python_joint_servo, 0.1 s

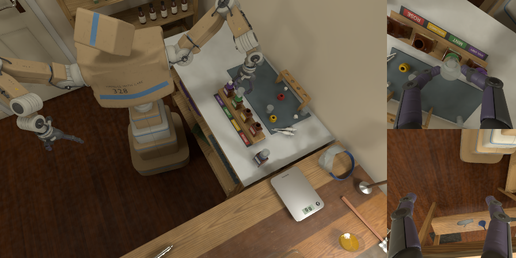R joints -13 140 24 126 -58 37 65, 301 -362 185, 0 0 -100, 0 100 0, 126, tips 0 -74 146, 0 74 147. L joints 21 132 -23 111 -68 41 147, 224 542 199, 8 -9 -99, -74 -67 0, 33, tips 0 24 145, 0 -26 146. Torso joints 475. Base. Camera 823 144 1145, -42 10 -90, 25 97 -1
right.servo_j([-0.233, 2.443, 0.411, 2.196, -1.008, 0.653, 1.127])
right.gripper.move(0.126)
right.move_thumb(0.000, -0.074, 0.146)
right.move_index(0.000, 0.074, 0.147)
left.servo_j([0.366, 2.304, -0.405, 1.939, -1.191, 0.710, 2.563])
left.gripper.move(0.033)
left.move_thumb(0.000, 0.024, 0.145)
left.move_index(0.000, -0.026, 0.146)
torso.move(0.475)
base.move(0.000, 0.000, 0.000)

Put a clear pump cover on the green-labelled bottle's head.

left.servo_j([0.383, 2.276, -0.429, 1.963, -1.181, 0.670, 2.579])
left.gripper.move(0.018)
left.move_thumb(0.000, 0.012, 0.142)
left.move_index(0.000, -0.007, 0.140)
